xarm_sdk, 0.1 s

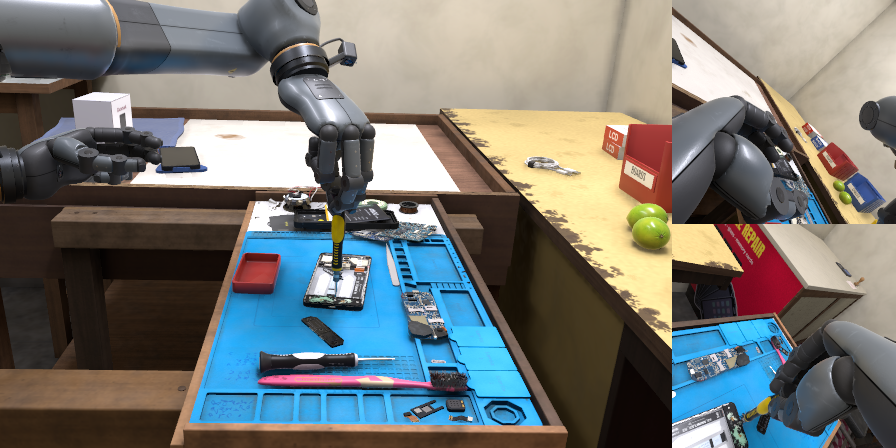R 727 -153 133, -2 -9 -100, 14 -99 8, 4, tips 16 35 123, 24 55 125, 6 56 124, -14 43 56. L 540 25 150, 89 -45 -6, -46 -89 -5, 42, tips 17 -17 124, 26 -76 124, 6 -75 124, -13 -41 66. Camera 451 -746 353, 39 85 -36, 91 -40 3
right.set_servo_cartesian([726.6, -152.9, 132.6, 175.3, 1.7, 7.9])
right.set_gripper_position(33)
right.move_thumb(16.3, 35.0, 123.0)
right.move_index(24.2, 54.8, 124.5)
right.move_middle(5.6, 55.7, 124.0)
right.move_ring(-13.5, 42.6, 56.0)
left.set_servo_cartesian([540.1, 25.3, 149.9, -140.1, -85.3, -67.0])
left.set_gripper_position(371)
left.move_thumb(17.0, -17.5, 123.6)
left.move_index(26.2, -76.3, 124.5)
left.move_middle(5.6, -75.5, 124.0)
left.move_ring(-13.1, -40.5, 66.4)

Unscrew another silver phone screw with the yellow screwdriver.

right.set_servo_cartesian([727.8, -151.2, 132.1, 175.2, 1.7, 8.0])
right.set_gripper_position(0)
right.move_thumb(17.0, 45.6, 119.9)
right.move_index(24.2, 49.9, 122.7)
right.move_middle(5.6, 50.0, 121.2)
right.move_ring(-13.4, 42.6, 55.9)
left.set_servo_cartesian([540.0, 25.5, 149.8, -140.2, -85.3, -66.9])
left.move_thumb(17.1, -17.3, 123.4)
left.move_index(26.6, -76.1, 124.4)
left.move_ring(-13.3, -40.5, 66.5)
